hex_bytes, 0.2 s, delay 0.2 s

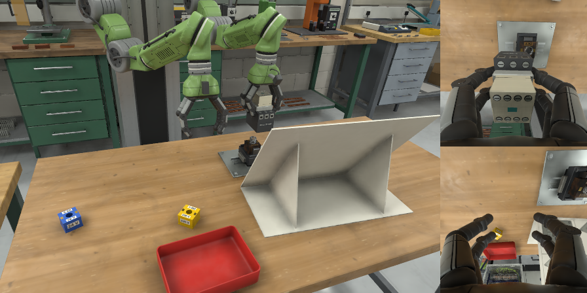R -32 378 739, 7 98 -21, 95 0 32, 68, tips 18 -42 146, 18 42 146, -18 42 146, -18 -42 146. L 141 376 883, 0 100 0, -95 0 -32, 49, tips 18 31 146, 18 -34 146, -18 -34 146, -18 31 146. Base. Camera 536, 2 50 86, 100 -4 0

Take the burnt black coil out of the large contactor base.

892A2D83E80080080075980080080080080080080080080080080080079860B930800800800BAB800800800800800800800800800800800800800800800
